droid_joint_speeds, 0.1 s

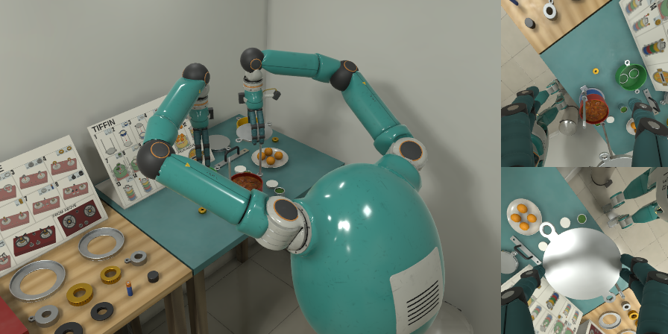R joints 132 38 -75 77 116 -103 -83, 464 4 1145, -3 -2 -100, -90 44 2, 109, tips 0 -67 145, 12 59 147, -12 59 147. L joints 127 71 -76 95 -64 104 31, 465 202 1148, 0 0 -100, 90 -43 0, 126, tips 0 75 145, 12 -74 147, -12 -74 147. Torso joints 439. Base. Camera -633 823 1945, 66 -49 -57, -59 -81 0

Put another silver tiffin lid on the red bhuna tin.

[-0.01, -0.34, -0.06, -0.17, -0.03, 0.15, 0.10, 0.25, 0.000, 0.000, 0.000, 0.000, 0.000, 0.000, 0.000, 0.000, 0.000, -0.01, -0.02, -0.01, -0.01, 0.00, -0.01, 0.01, 0.00, 0.000, 0.000, 0.000, 0.000, 0.000, 0.000, 0.000, 0.000, 0.000, 0.003, 0.000, 0.000, 0.00]
